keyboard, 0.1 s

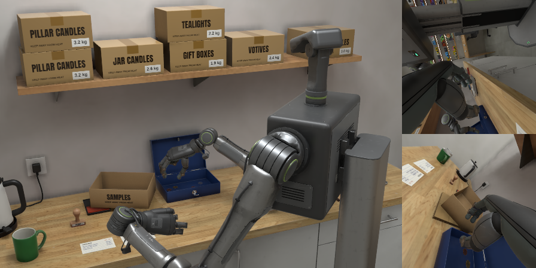R -140 894 1959, -26 95 17, -96 -24 -14, 47, tips 17 25 148, 28 90 149, 7 89 149, -12 48 78, -25 46 71. L -129 894 1511, 12 48 87, -99 0 14, 61, tips 18 -16 148, 28 -95 149, 7 -96 149, -11 -48 78, -26 -46 71. Camera 1029, 0 34 94, 100 1 0

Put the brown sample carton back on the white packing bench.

R> a13 r3 s1 k1 e1 j1 x9 thumb 1 2 -1 index 0 4 0 middle 0 3 -1 little 0 0 -1
